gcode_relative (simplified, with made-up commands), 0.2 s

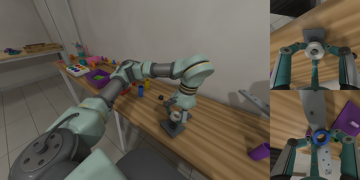R 553 -237 1021, 9 -7 -99, -14 -99 5, 27, tips 0 -11 143, 43 23 147, -5 0 141. L 432 85 950, 0 0 -100, -10 99 0, 48, tips 0 30 146, 28 -17 146, -30 -17 146. Base. Camera 93 55 1313, 61 51 -60, 64 -77 0

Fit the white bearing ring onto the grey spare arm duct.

T1 G91 G1 X0.0 Y0.0 Z0.0 A0.0 B0.0 C0.0 S12.2
T2 G91 G1 X-2.2 Y-0.5 Z-4.0 A0.0 B0.0 C0.0 S33.5
